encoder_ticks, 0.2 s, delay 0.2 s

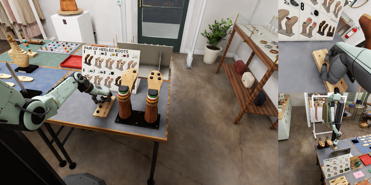R joints -106 13 66 -35 -63 70, 26 543 17, 0 0 -100, 67 74 0, 9, tips 22 36 129, 24 77 131, 8 52 89, -13 48 80. Torso joints 800. Base. Camera 500 -42 714, -27 71 -65, 93 36 1
846,2195,2803,1647,1337,2845,9,22,36,129,24,77,131,8,52,89,-13,48,80,800,0,0,2048

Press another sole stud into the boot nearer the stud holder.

846,2195,2803,1646,1337,2845,2,22,40,129,24,70,131,8,52,89,-13,48,79,800,0,0,2048
